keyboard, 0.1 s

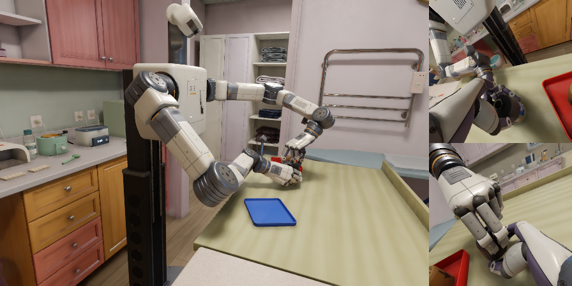R 335 367 982, 59 50 63, 73 -2 -68, 48, tips 18 13 125, 23 77 125, 5 76 125, -10 42 56, -22 42 51. L 336 316 983, 0 100 0, 98 0 21, 48, tips 21 -15 124, 23 -79 125, 5 -76 125, -10 -43 55, -22 -42 51. Base. Camera 1281, 1 23 97, 100 -3 0

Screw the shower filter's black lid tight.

R> x13 thumb 1 -18 4 index 1 9 2 middle 0 7 2 L> x13 thumb 4 18 5 index 0 -10 2 middle -1 -9 3
